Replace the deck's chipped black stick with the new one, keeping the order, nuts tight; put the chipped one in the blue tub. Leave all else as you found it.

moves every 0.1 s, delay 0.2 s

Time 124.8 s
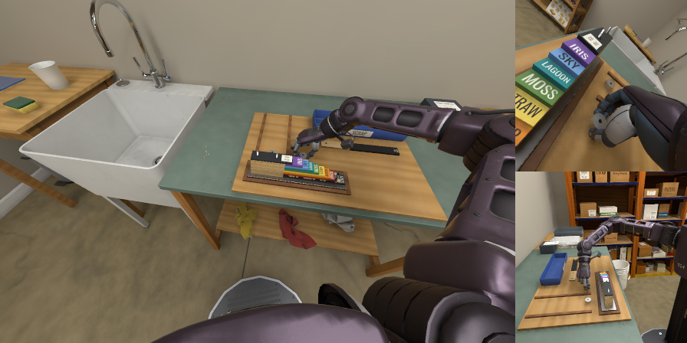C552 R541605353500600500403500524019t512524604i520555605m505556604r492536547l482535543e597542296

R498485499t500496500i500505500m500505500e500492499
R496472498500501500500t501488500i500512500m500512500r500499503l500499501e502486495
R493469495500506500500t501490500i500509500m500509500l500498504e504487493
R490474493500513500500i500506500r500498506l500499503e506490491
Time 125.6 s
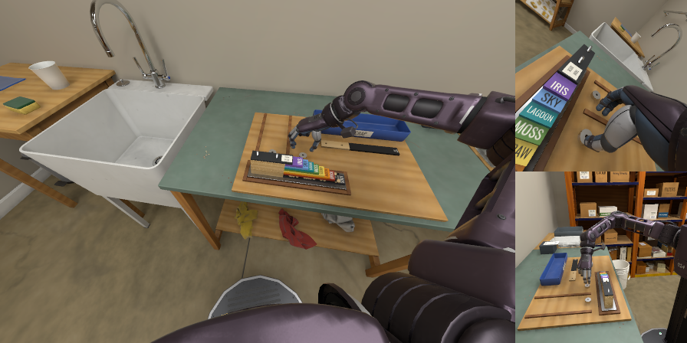C552 R537591351500600500408500539044t513511604i520567605m505567605r492534552l482534546e599535293

R491488495500519500500m500501500r500500502l500500501
R491488495500519500500r500500502l501500501
R492489495500518500500l501499503e499495499
R491489495500518500500e498497501
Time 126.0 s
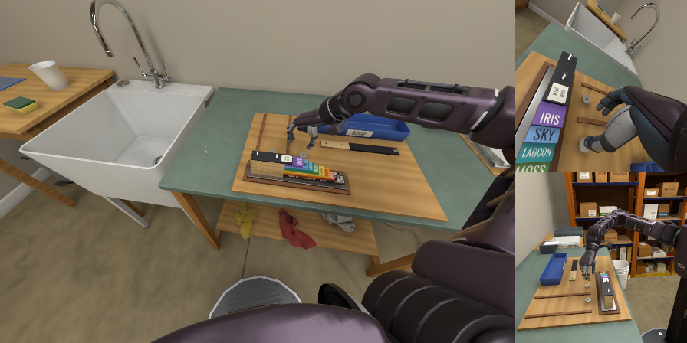C552 R534585350500600500422500563045t513510604i520568605m505568605r492533554l481534547e600532291

R490490495500519501500e495494503
R490491495500519501500
R489493494499519500500
R488494494499519500500
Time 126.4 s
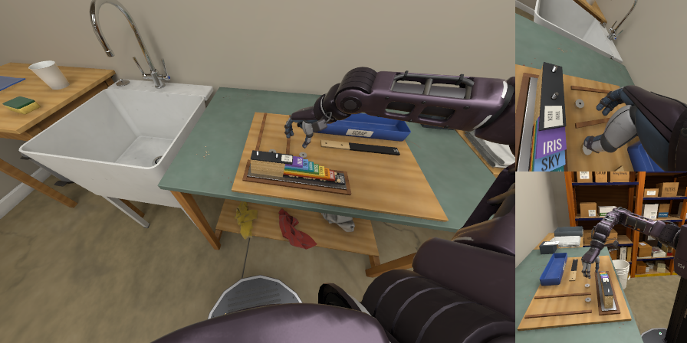C552 R530580348500600500445500583046t513510604i520568605m505568605r492534555l482533550e598528291

R487496493500519500500
R487497493500519500500
R486498493500519500500
R485499492500519500500e478483512
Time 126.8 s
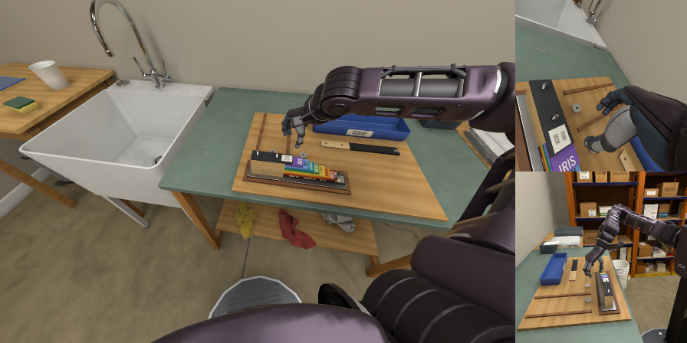C552 R526578345500600500467500594046t513510604i520568605m505568605r492534555l482533550e594525294

R485500492500519500500e475481512
R483499491500519500500e473483513
R480500489500518500500e468481513
R478502488500516500500e463478511
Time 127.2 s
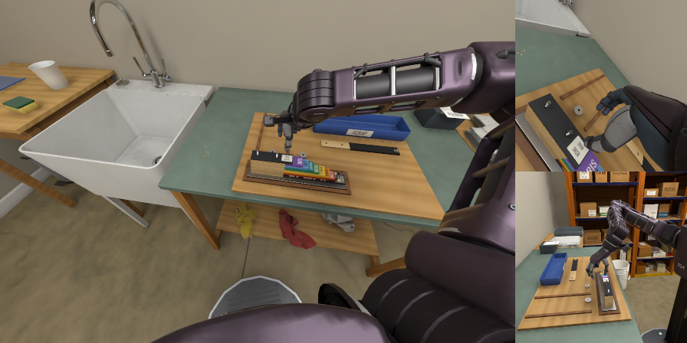C552 R520578343500600500494500600046t513510604i520568605m505568605r492534555l482533550e585518299

R479511489500510500500e464481509
R483521491e472492509
R491521495e484502508
R497515498
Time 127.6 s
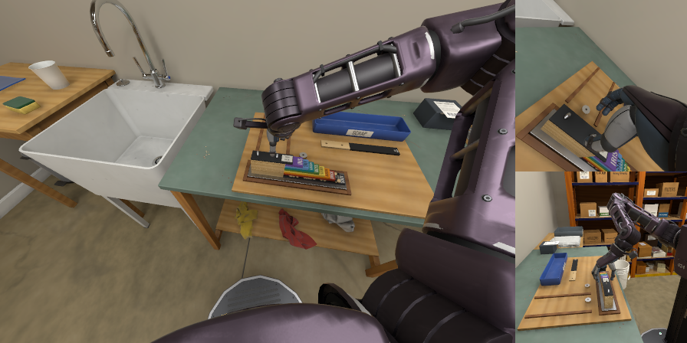C552 R512580338500600500516500599046t513510604i520568605m505568605r492534555l482533550e570511305

R499507499
hold
hold
R499500499
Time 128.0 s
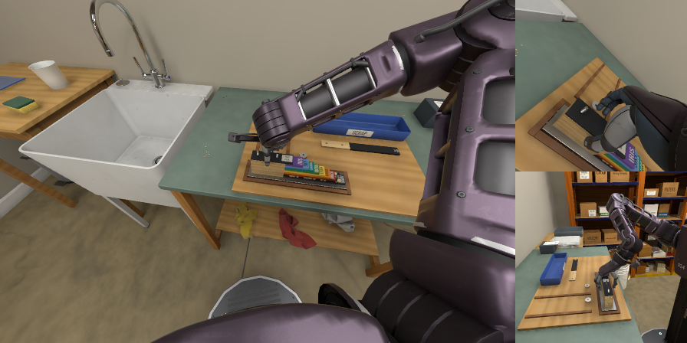C552 R509587337500600500517500599046t513510604i520568605m505568605r492534555l482533550e566512307

Rt500506500i500494500m500495500
Rt500512500i500488500m500488500
R499499500t500512500i500488500
Rt500511500i499488500m500488500
Rt500503499i499499499m500500499
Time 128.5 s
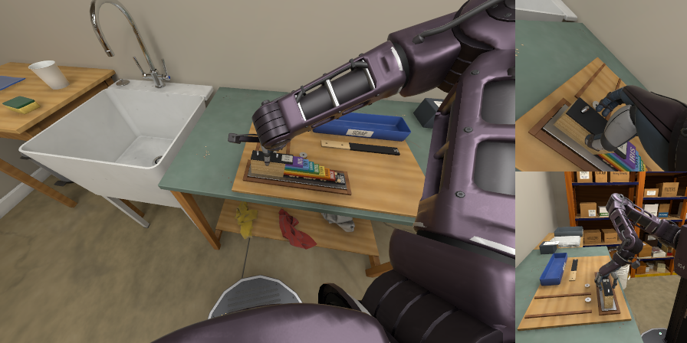C552 R509587337500600500517500599032t513517605i521561605m505561605r492534555l482533550e566512307

Rt501511497i499498498m500499498r500500498l500501498
R499499499t502518495i499495498m500496497l501500498
R499494499m500494498r500500497l501500498
R499487500t501516496i499491498m500492498l501500498
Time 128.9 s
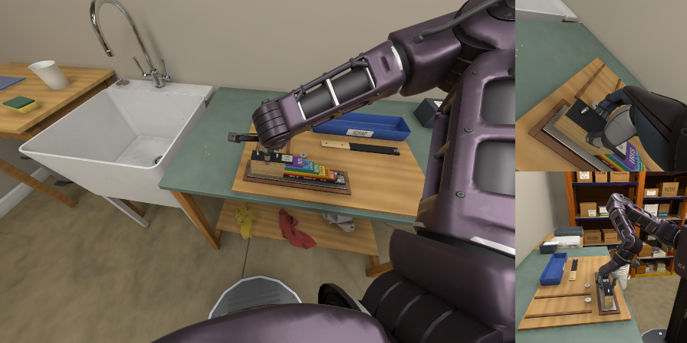C552 R509587337500600500517500599030t513518604i520560605m505561605r492534554l482533549e566512307

R500483500r500500498l500500498
R500482499r500500498l500500498
R499489499r500500498l500500498
R499496499
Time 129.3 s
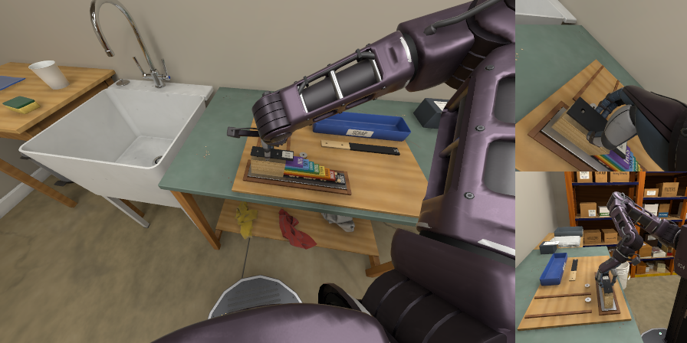C552 R509582337500600500516500599029t513518604i520560605m505560605r492533552l483533547e567510306

R499499500r500500498l500500498
hold
R499499502
R501499515r500501499l500501499
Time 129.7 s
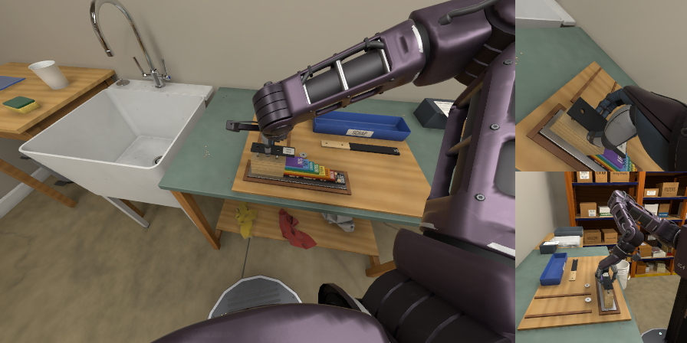C552 R509579337500600500516500599029t513518604i520560605m505560605r492533550l482533545e568508304

R504500530e501505503
R506505543e498509507
R506512550500500499500
R505521551500500498500r499501499l500501499
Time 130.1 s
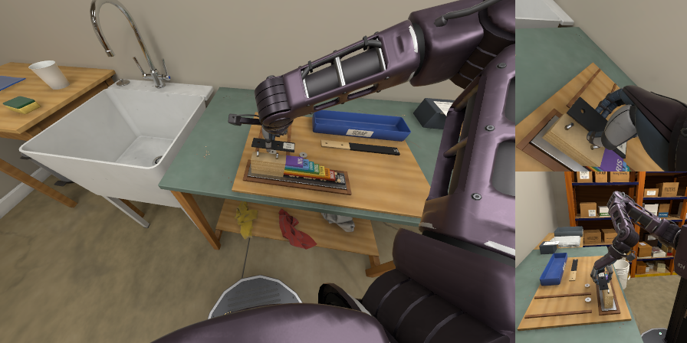C552 R510579344500600500517500599029t513518604i520560605m505560605r492534548l482534543e568510305

R505526549e492532518
R505528546501500499500e492536518
R506529543501500499500e492538516
R504530533r500501499e491533513
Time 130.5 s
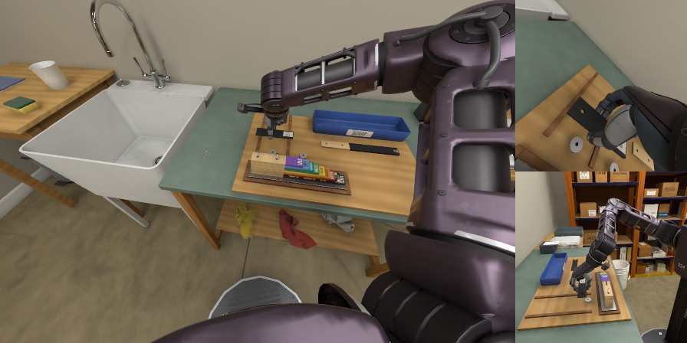C552 R513589367502600499517501599029t513518604i520560605m505560605r491535547l482535543e564523313

R502529520
R500522508501500500500
R499514501
hold
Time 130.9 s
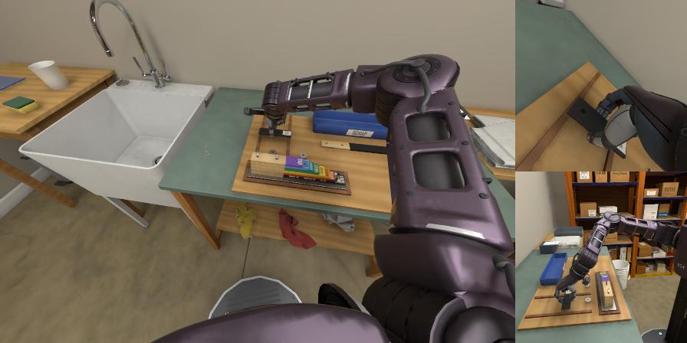C552 R515600379503600499517501599029t513518604i520560605m505560605r491536547l482535542e561532317

hold
hold
hold
hold
R500499499
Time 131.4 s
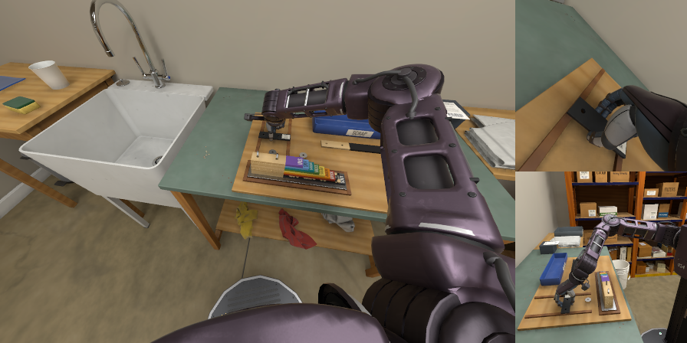C552 R515604380503600499517500599029t513518604i520560605m505560605r491536547l482535542e560535318

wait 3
Rt501508499i500496500m500496499
Rt500499500i500499500m500499500
Rt500498500i500502500m500502500
R499497498t500496500i500504500m500504500
R499485496t500494500i500508500m500508500r500500501l500500501
